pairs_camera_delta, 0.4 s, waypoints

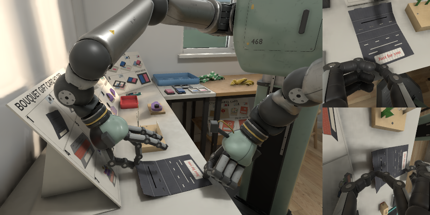R -74 143 486, 46 77 44, 84 -54 6, 0, tips 0 -10 144, 23 91 138, 0 5 146, -23 91 138. L 125 176 488, -58 74 35, 12 -35 93, 0, tips 0 -1 144, 23 -11 108, 0 -12 108, -23 -11 108. Base. Camera 355, -1 -94 -35

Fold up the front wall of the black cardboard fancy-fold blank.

R: position x=-2 y=+3 z=-2 rotation rx=+0.2 ry=-0.2 rz=-0.1 thumb thumb_x=+0 thumb_y=+2 thumb_z=-1 index index_x=+0 index_y=+1 index_z=+0 middle middle_x=+0 middle_y=-4 middle_z=-2 ring ring_x=+0 ring_y=+1 ring_z=+0 | L: position x=+1 y=+4 z=+1 rotation rx=-0.2 ry=+0.0 rz=+0.1 thumb thumb_x=+0 thumb_y=+5 thumb_z=+3 index index_x=+0 index_y=+0 index_z=+0 middle middle_x=+0 middle_y=-1 middle_z=+1 ring ring_x=+0 ring_y=+0 ring_z=+0 | base forward=+0 left=+0 turn_left=+0.0
